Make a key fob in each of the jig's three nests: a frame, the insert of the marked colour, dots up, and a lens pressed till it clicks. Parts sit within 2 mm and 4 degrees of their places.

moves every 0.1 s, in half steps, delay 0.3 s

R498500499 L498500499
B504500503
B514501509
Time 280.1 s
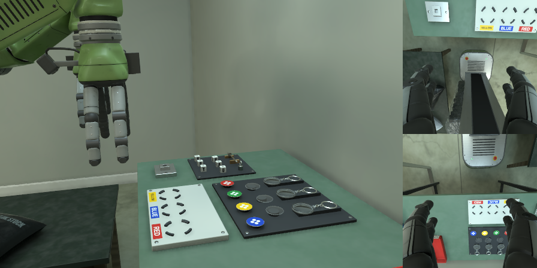C514 R462532366500600500479500598126t518426647i518574647m482574647r482426647e394497341 L436532424500600500521500402126t518574647i518426647m482426647r482574647e366496440

B527503517
L509502503 B539505525
R515504507 B547506530
B551507533
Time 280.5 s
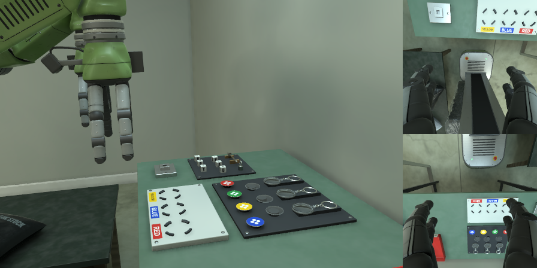C514 R464531369501600501478500597126t518426647i518574647m482574647r482426647e397497342 L438531425501600500522500403126t518574647i518426647m482426647r482574647e368497441

B550507533
B544506529
B536504523
B524503516
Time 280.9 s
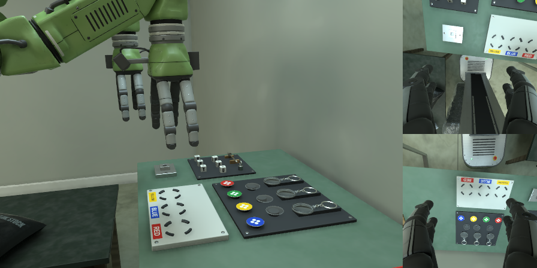C514 R487532386500600500469500595126t518426647i518574647m482574647r482426647e419497351 L456532440500600500531500405126t518574647i518426647m482426647r482574647e382496448

B511501508
hold
hold
hold
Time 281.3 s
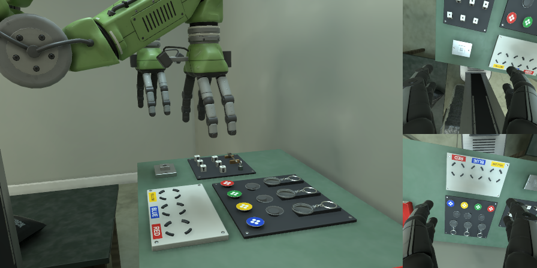C514 R500532399500600500463500593126t518426647i518574647m482574647r482426647e436497360 L465532451500600500537500407126t518574647i518426647m482426647r482574647e392496454

hold
hold
hold
hold
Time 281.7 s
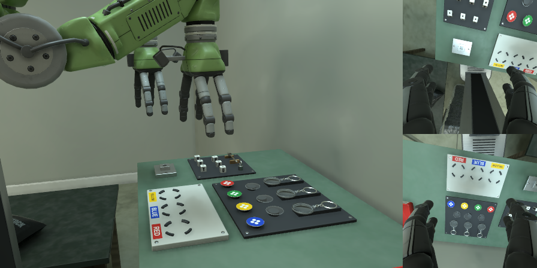C514 R498532397501600500463500593126t518426647i518574647m482574647r482426647e437497361 L463531449500600500537500407126t518574647i518426647m482426647r482574647e392496454

hold
hold
R514512496500502500500t500504500i500496500m500496500r500504500 L496498501
R537526498500504500500t500510500i500490500m500490500r500510500 L498500506
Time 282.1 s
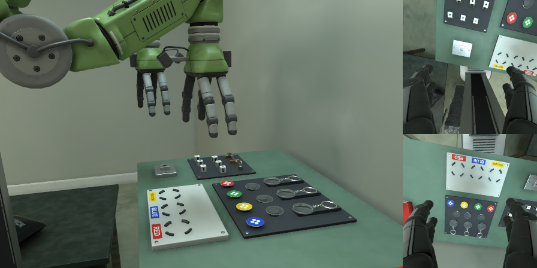C514 R499532398500600500463500593126t518426647i518574647m482574647r482426647e437497361 L465532450500600500537500407126t518574647i518426647m482426647r482574647e393496454

R560540497500506500500t500512500i500489500m500489500r500511500 L499500515
R576552494500506500500t500510500i500489500m500489500r500511500e549528523 L497500520
R582558494500508500500t500507500i500489500m500489500r500511500e552522520 L494500523
R582560494501510498500t500505500i500489500m500489500r500511500e555524519 L493500527e497500497
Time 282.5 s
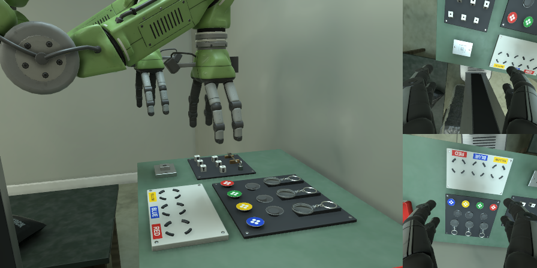C514 R504536398500600500465500594117t518433647i518566647m482566647r482434647e440500363 L464532451500600500537500407126t518574647i518426647m482426647r482574647e392496454

R582558494501508496500t500505500i500489500m500489500r500511500 L492500529e498502495
R583558492501508496500t500506500i500496500m500496500r500504500 L492500529
R583560492501508498500t500507500i500496500m500496500r500504500 L492502529
R584558495501508498500t500503500i500500499m500500499r500500499 L494500530
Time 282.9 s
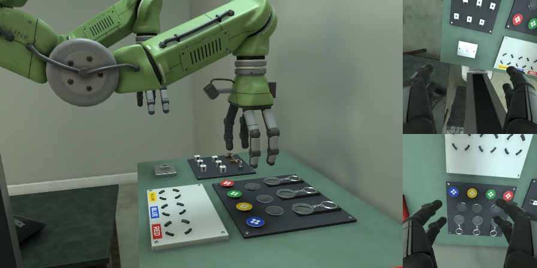C514 R522549396499600500470500596094t518443647i518553647m482553647r482447647e452505368 L463532457500600500537500407126t518574647i518426647m482426647r482574647e391497453

R580556494499510496500t500507500i500482499m500482499r500518499 L494500525
R572552493499508496500t500499500i500499500m500499500r500501500 L494500519
R554540495t500501500i500499500m500499500r500501500 L494500513
R537524498501502496500t500501500i500506500m500506500r500494500 L495498509
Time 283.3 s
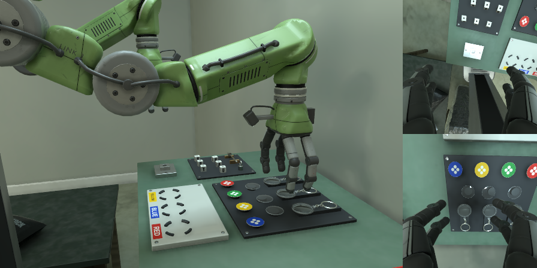C514 R541562395499600500476500597083t518450647i518548647m482548647r482452647e467509371 L462532463500600500537500407126t518574647i518426647m482426647r482574647e391497452

R517512499i500503500m500503500r500497500
R504502499501500498500
hold
R498498499 L498500499
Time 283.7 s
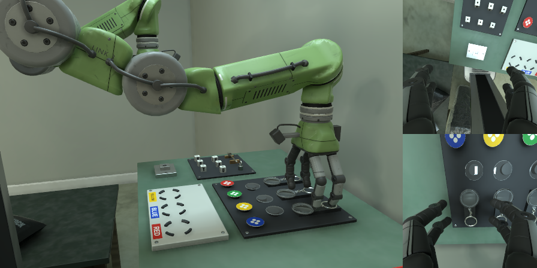C514 R552570394500600500479500598077t518452647i518545647m482545647r482455647e478510373 L461532466500600500537500407126t518574647i518426647m482426647r482574647e391497451

hold
hold
R498512499t500505500i500495500m500495500r500505500
R496526499t500511500i500489500m500489500r500511500
R496528499t500511500i500488500m500488500r500512500
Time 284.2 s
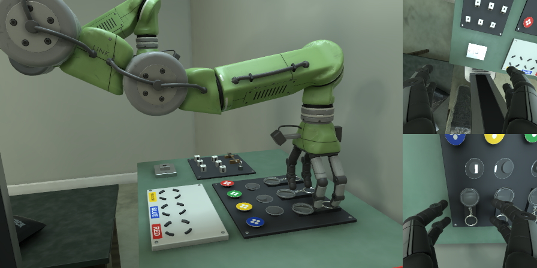C514 R552570394500600500479500598077t518453647i518546647m482546647r482454647e478510373 L461532466500600500537500407126t518574647i518426647m482426647r482574647e391497451

R497522501t500511500i500488500m500488500r500512500
R498514499t500512500i500488500m500488500r500512500
R498508499t500503499i500496499m500496499r500504499
Rt500507498i500490498m500490498r500510498
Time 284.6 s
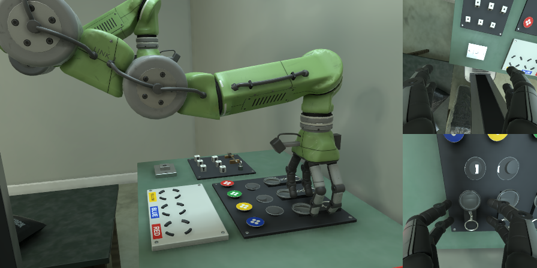C514 R552574394500600500479500598060t518462647i518538647m482538647r482462647e478511373 L461532466500600500537500407126t518574647i518426647m482426647r482574647e391497451

Rt500501500i500499500m500496500r500504500
Rt500505499i500495499m500495499r500505499
Rt500507499i500491498m500495499r500505499
hold
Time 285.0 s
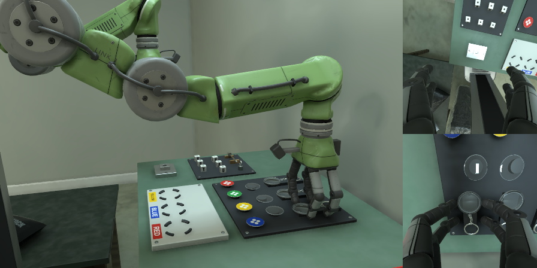C514 R552577394500600500479500598042t518470646i518529646m482528646r482472646e478512373 L461532466500600500537500407126t518574647i518426647m482426647r482574647e391497451

Rt500507499i500490498m500495499r500505499
hold
hold
hold
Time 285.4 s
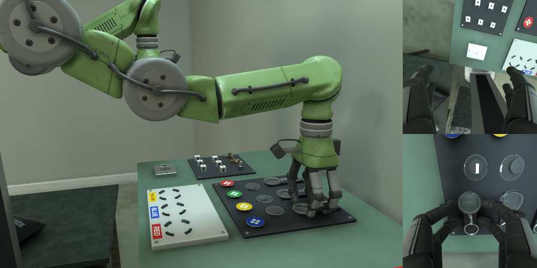C514 R552577394500600500479500598040t518472646i518528646m482521645r482479645e478512373 L461532466500600500537500407126t518574647i518426647m482426647r482574647e391497451

R496498499
hold
hold
hold
R496476501
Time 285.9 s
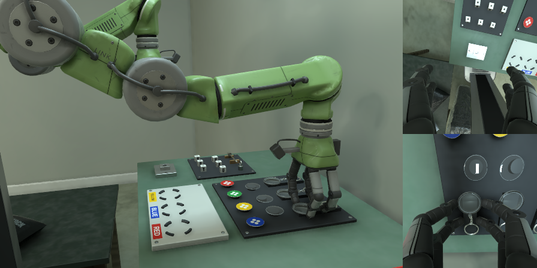C514 R552577394500600500479500598040t518472647i518528646m482518645r482482645e478512373 L461532466500600500537500407126t518574647i518426647m482426647r482574647e391497451

R488452498
R467436493
R441434488
R417454482
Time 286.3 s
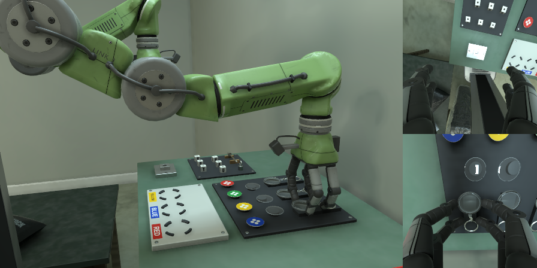C514 R552573394501600500479500598040t518472647i518528646m482518645r482482645e477512373 L461532466500600500537500407126t518574647i518426647m482426647r482574647e391497451

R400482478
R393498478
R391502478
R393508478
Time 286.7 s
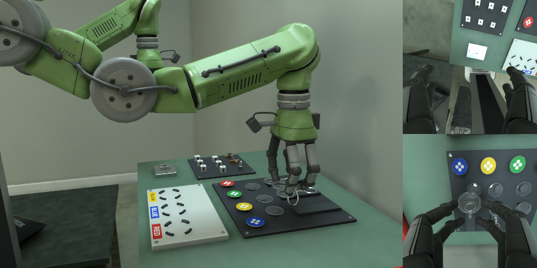C514 R538562391501600501479500598040t518472647i518528646m482518645r482482645e466512370 L461532466500600500537500407126t518574647i518426647m482426647r482574647e391497451

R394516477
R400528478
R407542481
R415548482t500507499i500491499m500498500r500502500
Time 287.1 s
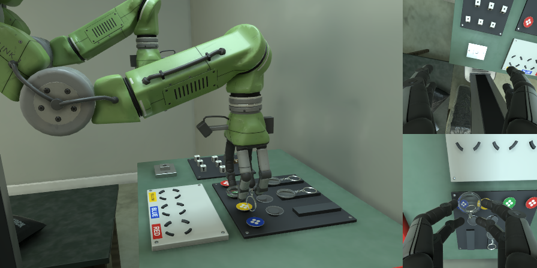C514 R515563387501600501479500598040t518472647i518528646m482518645r482482645e445515364 L461532466500600500537500407126t518574647i518426647m482426647r482574647e391497451

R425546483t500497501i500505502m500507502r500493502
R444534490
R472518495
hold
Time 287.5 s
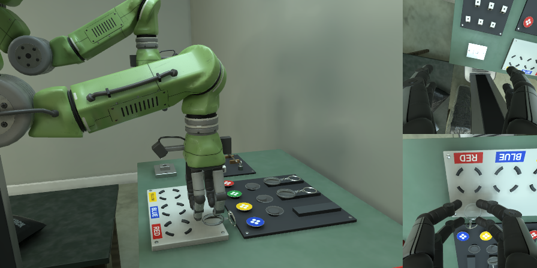C514 R495572382501600500479500598023t518480646i518518645m482518645r482482645e425516357 L461532466500600500537500407126t518574647i518426647m482426647r482574647e391497451

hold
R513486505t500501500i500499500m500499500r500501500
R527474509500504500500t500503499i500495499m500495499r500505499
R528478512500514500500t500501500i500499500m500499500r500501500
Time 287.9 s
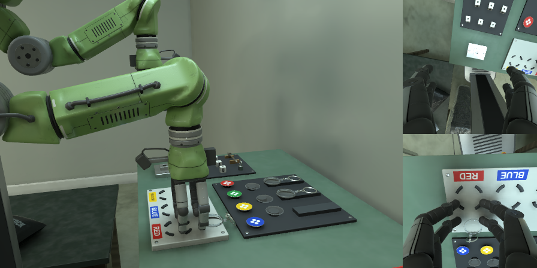C514 R490575381500600500479500598034t518475647i518525647m482525646r482475646e418516354 L461532466500600500537500407126t518574647i518426647m482426647r482574647e391497451

R526490511500526500500
R527496509500532500500
R527498509500530500500
R520508509500524500500
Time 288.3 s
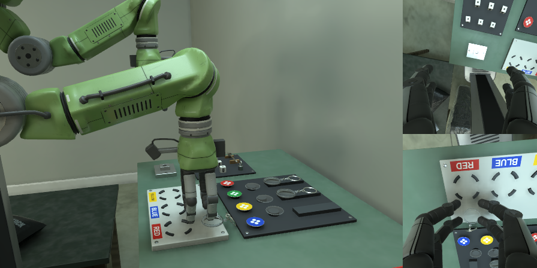C514 R495571383500600500486500599030t518477646i518523646m482523646r482477646e422517356 L461532466500600500537500407126t518574647i518426647m482426647r482574647e391497451

R515518505500516500500
R506522502
R500518500500502500500
R498510499
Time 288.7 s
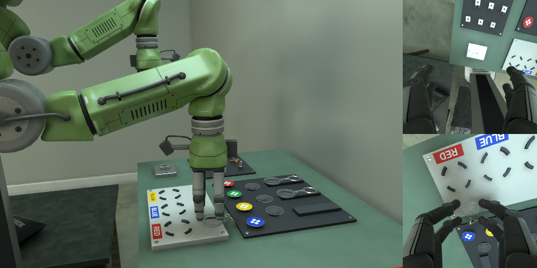C514 R500573385500600500507500600032t518476647i518524647m482523646r482477646e428518358 L461532466500600500537500407126t518574647i518426647m482426647r482574647e391497451

hold
hold
Rt500503500i500497500m500498500r500502500
R500500500t500508500i500492500m500492500r500508500
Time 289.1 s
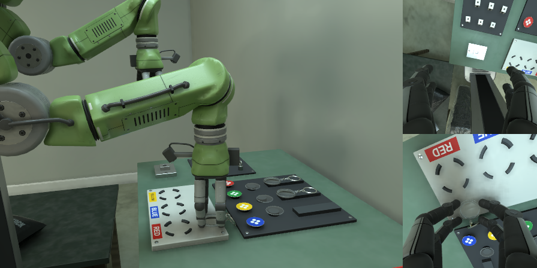C514 R501576385500600500509500600032t518476647i518524647m482523646r482477646e429520358 L461532466500600500537500407126t518574647i518426647m482426647r482574647e391497451

Rt500507500i500494500m500494500r500506500
Rt500504499i500493498m500494498r500506498
Rt500505499i500492498m500492498r500508498
Rt500505498
Rt500503499m500494499r500507498
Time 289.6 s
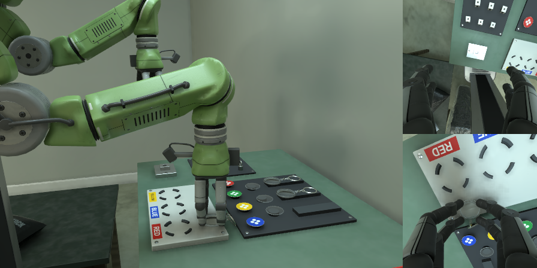C514 R501576385500600500509500600020t518482647i518519647m482518647r482481647e429520358 L461532466500600500537500407126t518574647i518426647m482426647r482574647e391497451

Ri500494498m500495498r500506498
hold
hold
Rm500495499
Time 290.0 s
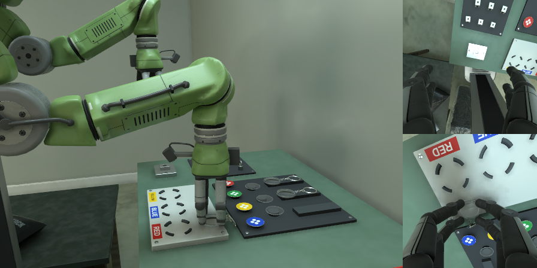C514 R501576385500600500509500600018t519484646i518518647m482517646r482481647e429520358 L461532466500600500537500407126t518574647i518426647m482426647r482574647e391497451

R498496499r500507498
R498484499t500503499i500493498m500494498
R498476499t500502499i500494498m500496498r500506498
R496476499
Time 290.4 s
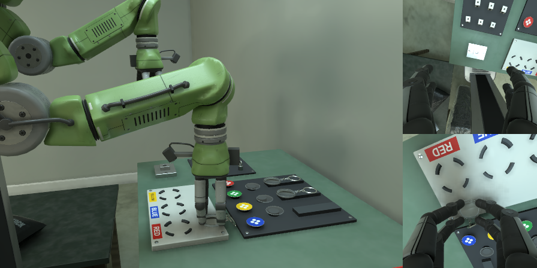C514 R501576385500600500509500600018t519484646i518518647m482517646r482481647e429520358 L461532466500600500537500407126t518574647i518426647m482426647r482574647e391497451

R496484499
R498492499m500496499
R498498499
hold
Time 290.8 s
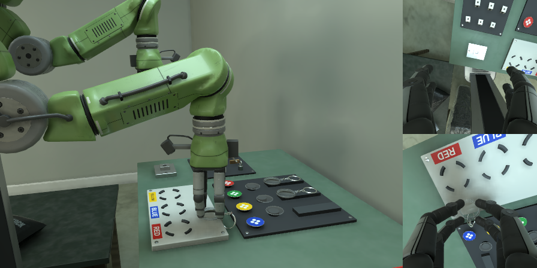C514 R500571385500600500509500600018t519484646i518518647m482517646r482481647e429519358 L461532466500600500537500407126t518574647i518426647m482426647r482574647e391497451

hold
hold
hold
hold
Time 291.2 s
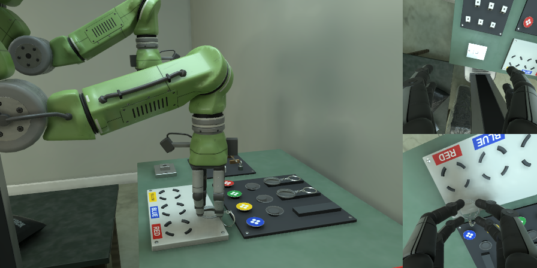C514 R500571385500600500509500600018t519484646i518518647m482517646r482481647e429518358 L461532466500600500537500407126t518574647i518426647m482426647r482574647e391497451

R489498496500494500500
R480496491500486500500
R472496488500482500500
R470498488500480500500
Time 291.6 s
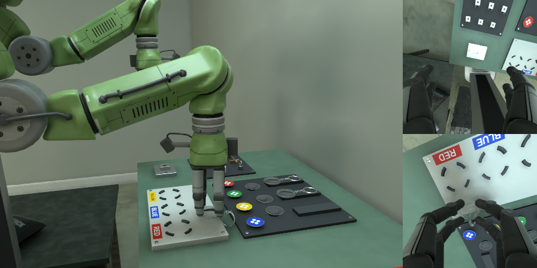C514 R500571385500600500508500600018t519484646i518518647m482517646r482481647e429518358 L461532466500600500537500407126t518574647i518426647m482426647r482574647e391497451

R470500490500480500500
R470502490500480500500
R465508490500482500500
R461516489500484500500
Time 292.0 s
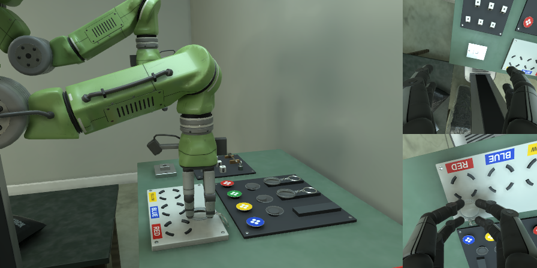C514 R494570383500600500494500600018t519484646i518518647m482517646r482481647e423517356 L461532466500600500537500407126t518574647i518426647m482426647r482574647e391497451

R465518490500488500500
R474516495500492500500
R486508497500496500500e489504494
Re496508499
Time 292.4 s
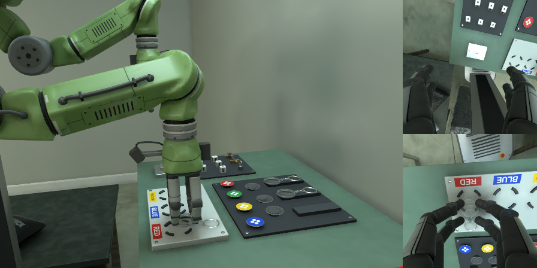C514 R486573381500600500482500598018t519484646i518518647m482517646r482481647e416515353 L461532466500600500537500407126t518574647i518426647m482426647r482574647e391497451

R500500500
hold
hold
hold
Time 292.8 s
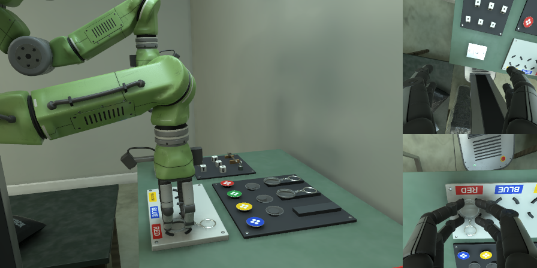C514 R484574380500600500479500598018t519484646i518518647m482517646r482481647e413516351 L461532466500600500537500407126t518574647i518426647m482426647r482574647e391497451

R500500500
R500502500
hold
hold
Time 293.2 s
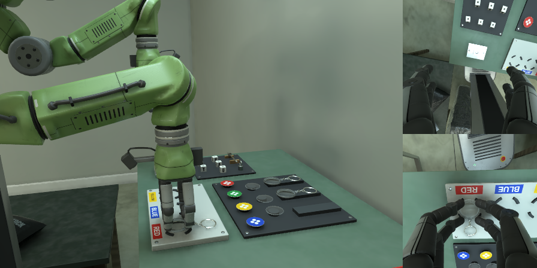C514 R484574380500600500479500598018t519484646i518518647m482517646r482481647e413516351 L461532466500600500537500407126t518574647i518426647m482426647r482574647e391497451

hold
R502500501
hold
hold
R500502500
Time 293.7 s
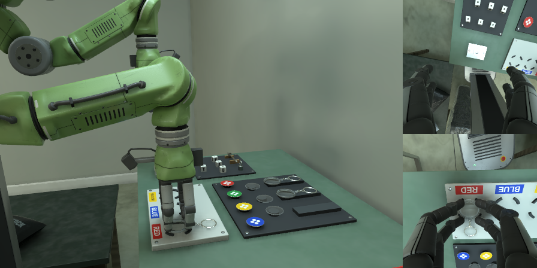C514 R484575380500600500479500598018t519484646i518518647m482517646r482481647e413516352 L461532466500600500537500407126t518574647i518426647m482426647r482574647e391497451

hold
hold
hold
Ri500495499m500497499r500505499
